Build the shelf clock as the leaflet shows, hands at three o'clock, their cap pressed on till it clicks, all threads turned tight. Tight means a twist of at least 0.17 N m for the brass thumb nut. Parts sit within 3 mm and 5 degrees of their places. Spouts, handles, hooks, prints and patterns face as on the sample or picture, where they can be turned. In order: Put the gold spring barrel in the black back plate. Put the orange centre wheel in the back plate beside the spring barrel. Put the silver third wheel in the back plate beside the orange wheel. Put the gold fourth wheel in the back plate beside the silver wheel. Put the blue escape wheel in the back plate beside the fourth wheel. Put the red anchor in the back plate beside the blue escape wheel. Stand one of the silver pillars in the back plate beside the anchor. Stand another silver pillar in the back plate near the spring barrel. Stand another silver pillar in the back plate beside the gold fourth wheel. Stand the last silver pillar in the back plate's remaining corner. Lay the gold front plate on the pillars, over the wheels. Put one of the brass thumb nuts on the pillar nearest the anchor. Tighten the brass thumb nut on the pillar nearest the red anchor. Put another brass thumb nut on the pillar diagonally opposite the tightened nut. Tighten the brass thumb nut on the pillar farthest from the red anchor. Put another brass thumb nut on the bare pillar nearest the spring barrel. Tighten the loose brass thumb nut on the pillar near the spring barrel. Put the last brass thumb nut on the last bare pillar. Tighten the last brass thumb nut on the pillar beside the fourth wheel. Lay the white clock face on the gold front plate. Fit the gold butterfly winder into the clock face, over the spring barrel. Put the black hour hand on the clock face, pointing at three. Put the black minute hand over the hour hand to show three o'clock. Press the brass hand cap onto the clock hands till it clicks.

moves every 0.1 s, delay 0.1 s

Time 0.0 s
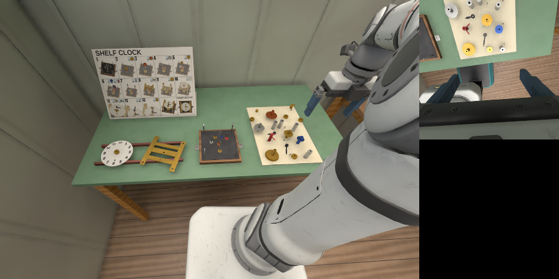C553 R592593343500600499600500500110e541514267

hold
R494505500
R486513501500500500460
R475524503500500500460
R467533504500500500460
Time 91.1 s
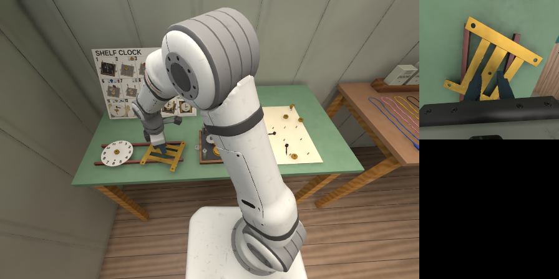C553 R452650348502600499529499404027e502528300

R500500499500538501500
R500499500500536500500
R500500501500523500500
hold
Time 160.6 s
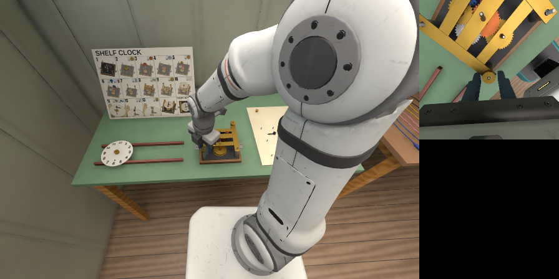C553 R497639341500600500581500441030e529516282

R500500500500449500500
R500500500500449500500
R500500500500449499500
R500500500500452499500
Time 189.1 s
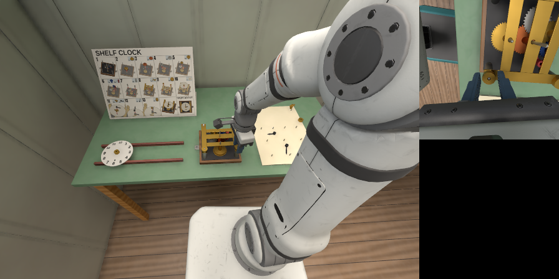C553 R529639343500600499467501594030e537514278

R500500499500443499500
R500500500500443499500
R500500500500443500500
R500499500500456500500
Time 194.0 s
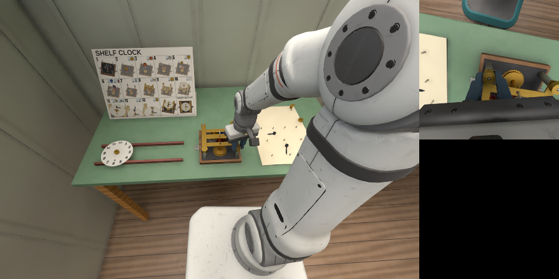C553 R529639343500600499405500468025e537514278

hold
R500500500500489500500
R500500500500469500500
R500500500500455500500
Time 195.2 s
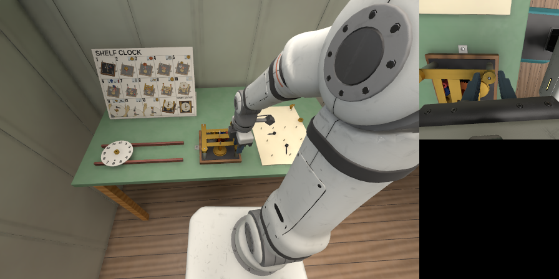C553 R529639343500600499525499403031e537514278

R500500500500449500500
R500499500500449499500
R500499500500450499500
R500500500500450500500
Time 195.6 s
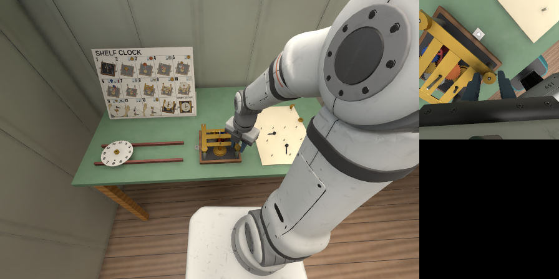C553 R529639343500600500584499445031e537514278

R500500500500450500500
R500500499500460500500
R500500499500480500500
hold
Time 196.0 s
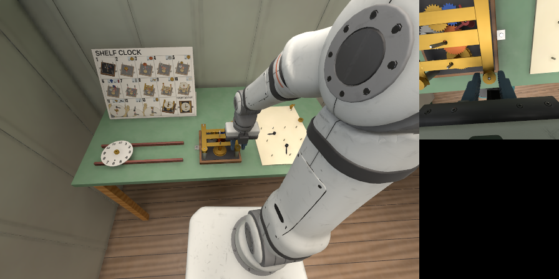C553 R529639343500600500599500510031e537514277

hold
R500499500500500500492
hold
hold
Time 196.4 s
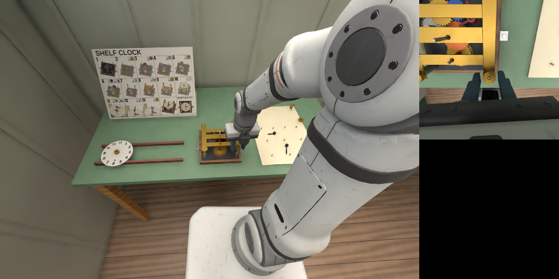C553 R529639343500600500599500515030e538514277

R500500500500500500492
hold
hold
R500500500500512500492
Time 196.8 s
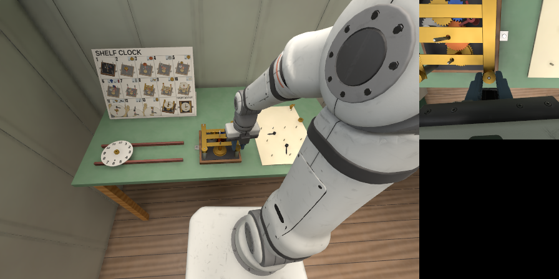C553 R529639343500600500599500515023e538514277

R500500500500532500500
R500500500500546500500
R500500500500551500500
R500500500500551500500
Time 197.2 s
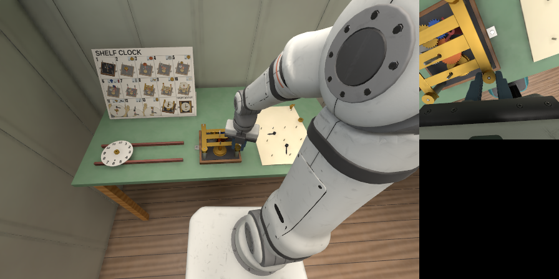C553 R529639343501600500594499467023e538514277

R500500500500551500500
R500500500500552500500
R500500500500552500500
R500500500500552500500
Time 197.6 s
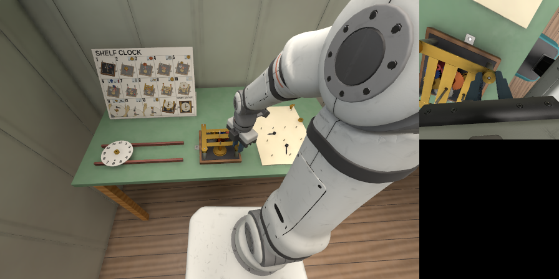C553 R529639343501600499546499411023e537514278

R500500500500552500500
R500500500500552500500
R500500500500551500500
R500500500501541500500
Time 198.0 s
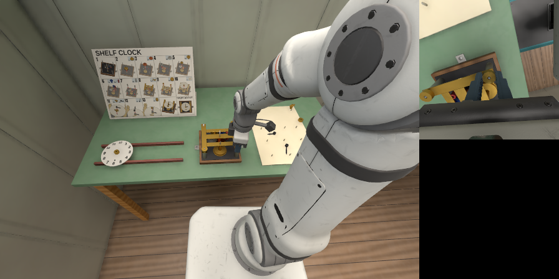C553 R529639343501600499473499404023e537514278

R500500500501521500500
R500500500500507500500
hold
hold
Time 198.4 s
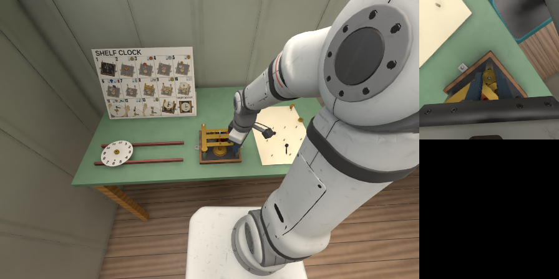C553 R529639343501600499448500415023e537514278

R500500500500501501510
R500500500500500501508
R500500500500500500500
hold
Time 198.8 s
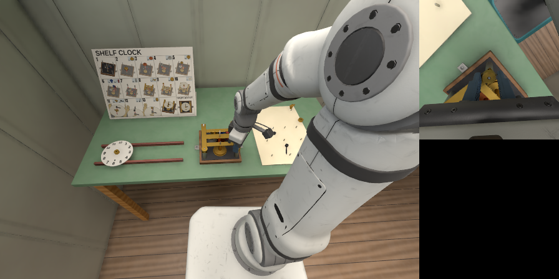C553 R529639343500600500448500415031e537514278

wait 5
R500501500
hold
hold
hold
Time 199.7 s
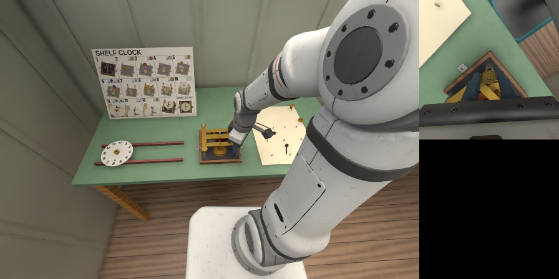C553 R529640343500600499448500415031e537514278

R501488500
R504478502500499500500
R514477508500495500500
R525485516500490500507
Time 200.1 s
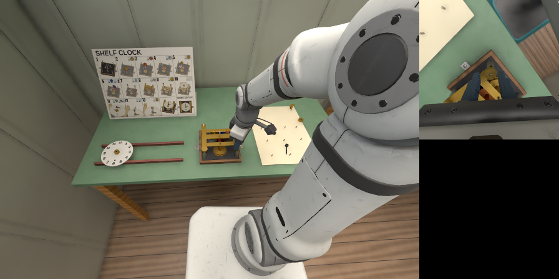C553 R531634344500600500449500414031e538514275

R536496523500485500500
R543504526500482500500
R547509529500481500500
R547510529500481499500
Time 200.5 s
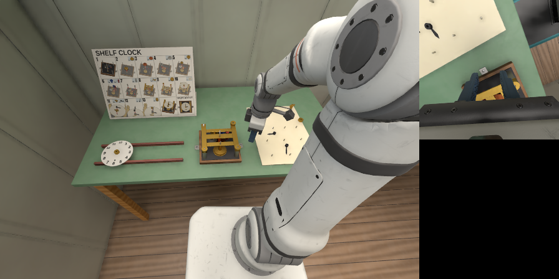C553 R546632353499600499469499405038e540515279

R547509529500481499500
R547509529500481499500
R547509529500481499500
R546509529500481499500
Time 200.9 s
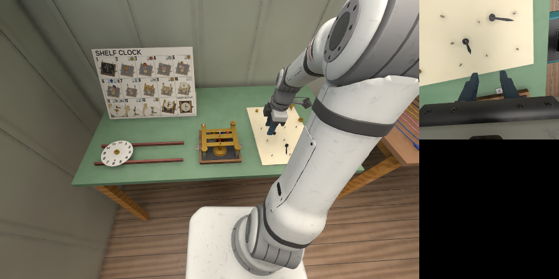C553 R566636365500600499497499400038e546518294

R546509529501481500500
R547509529501481500500
R547509529500482499500
R546509529500482499500
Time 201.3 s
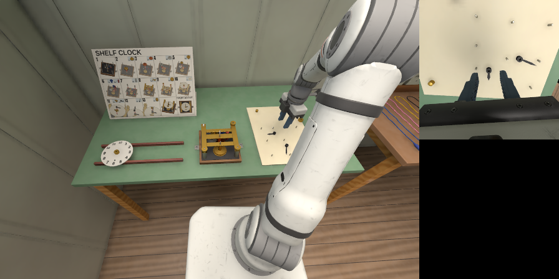C553 R586640378499600499524499403038e556525307

R546509528500481499500
R546509528501481500500
R545509528501482500500
R542511526500483499500
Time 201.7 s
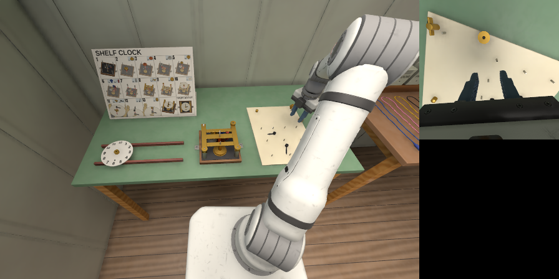C553 R606644390499600499550500413038e567535319

R530514519500488499500
R517516511500493500500
R507510504
hold
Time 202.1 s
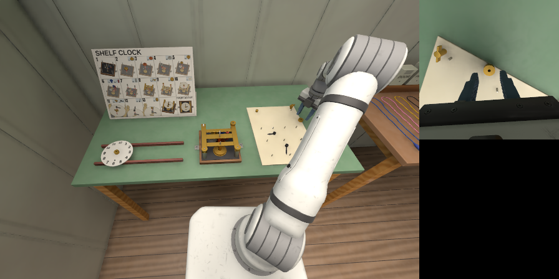C553 R617650397499600498563499422038e576545327

R499499500501500499500
hold
hold
hold
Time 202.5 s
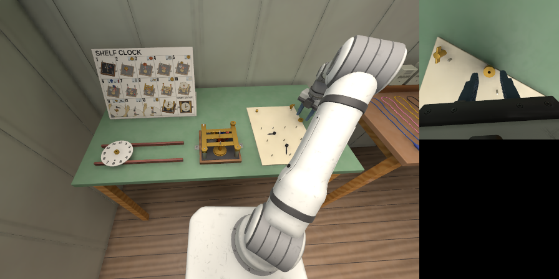C553 R617650397500600499563499422038e576545327

R501506499
R501513499
R500516500
R500514500
R500509500
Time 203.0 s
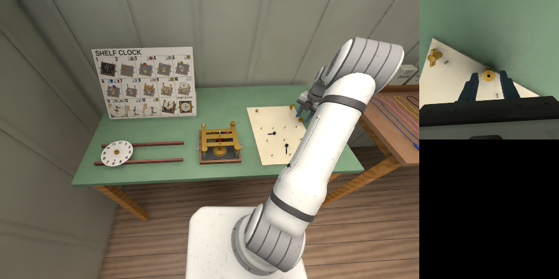C553 R617655397500600499563499422038e577547329

hold
hold
R500499499500499500462
hold
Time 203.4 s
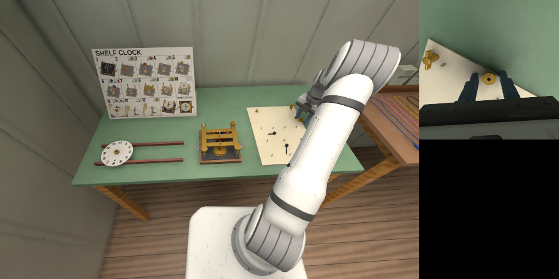C553 R617657397500600499563499422038e577548330

hold
hold
hold
hold
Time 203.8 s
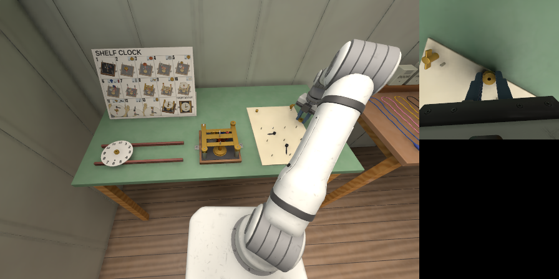C553 R617657397500600499564499423022e577548329

hold
hold
R499488500
R495477499500499500500
R483471497500494500500
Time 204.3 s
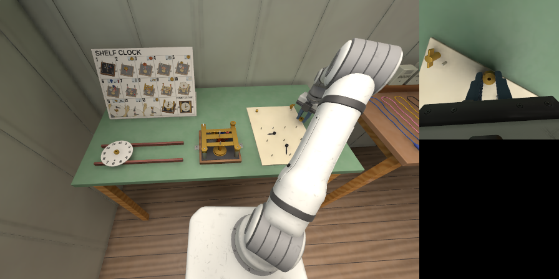C553 R617654397500600499564499423022e577547329

R469475494500488500500
R459481493500483500500
R454488491500481500500
R452492491500481501500
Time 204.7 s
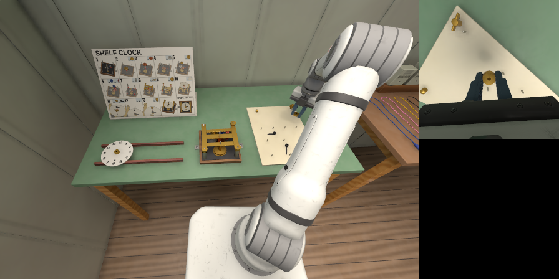C553 R603644394500600500577499436022e569538323

R451492491499481501500
R451491491499481500500
R452492491500481500500
R452492490500481501500
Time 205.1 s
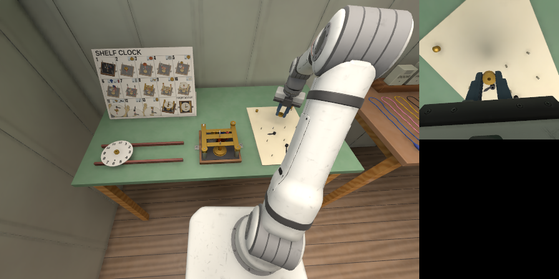C553 R582641390501600499592499460022e558531318

R452492490500481501500
R452492491500481500500
R452492491500481500500
R452492491500481501500
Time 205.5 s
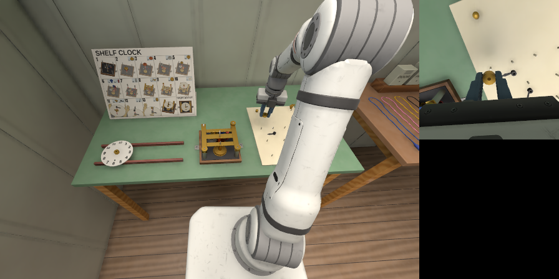C553 R562638386501600499599499488022e549526312

R452491491500481501500
R452491491500481500500
R452492491499481500500
R452492491499480500500
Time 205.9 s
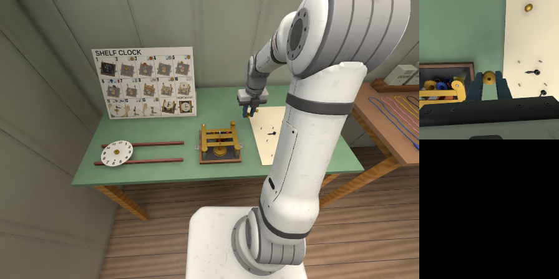C553 R541634383501600500599499516022e541523306

R452492491500480501500
R452491490500481501500
R452491490500481501500
R452492491500481500500
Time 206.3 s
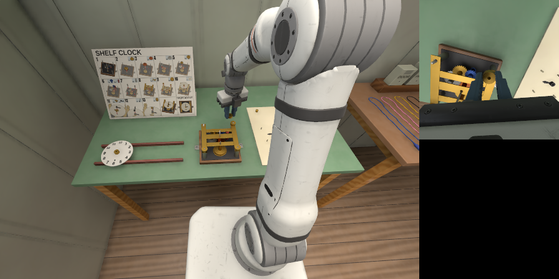C553 R521631379501600499590500544022e534521302

R452493491500481500500
R453498491500482501500
R458504492500483501500
R471513495500488500500
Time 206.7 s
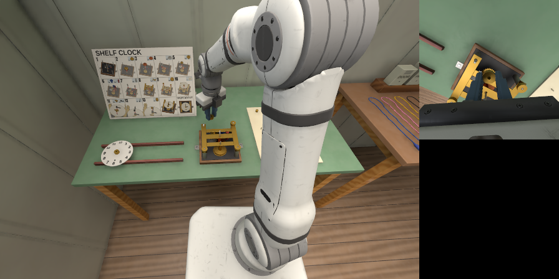C553 R501629375501600500575500566022e527521300

R485517498499490500500
R495513499499475501500
R499504500500457501500
R500500499501447500500
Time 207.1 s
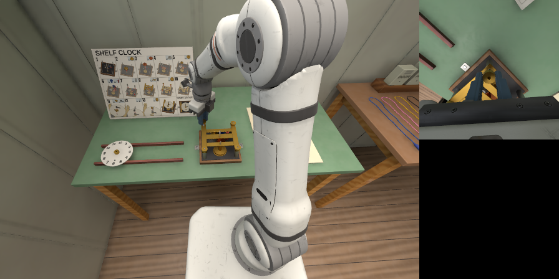C553 R495635374500600499551501586022e523523303

R500499500501445500500
R500500500500445500500
R501500500500445500500
R500500500500444500500
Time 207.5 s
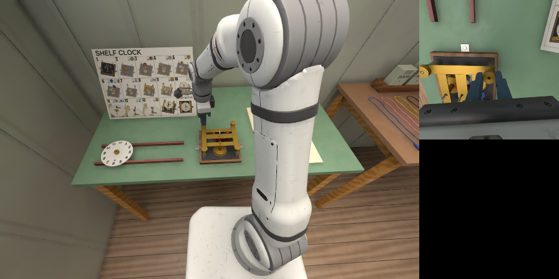C553 R495634374500600499473501596022e523523303

R500499500500444500500
R500499500500444500500
R500500500500444500500
R500500500500445500500
